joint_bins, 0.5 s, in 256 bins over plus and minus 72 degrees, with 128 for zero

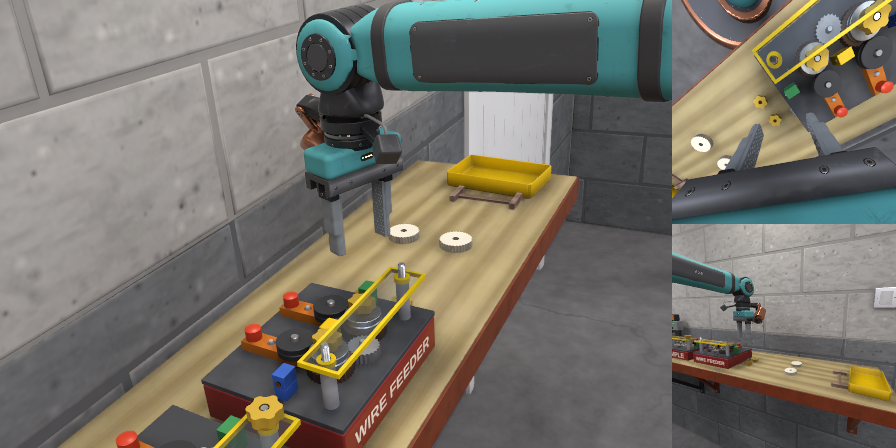R joints 15 -16 109 0 86 11, 479 -116 1011, 0 0 -100, 45 89 0, 61. Camera 177 509 1350, 43 -80 -42, -90 -43 -9

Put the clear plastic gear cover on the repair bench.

106 118 134 128 132 229 141
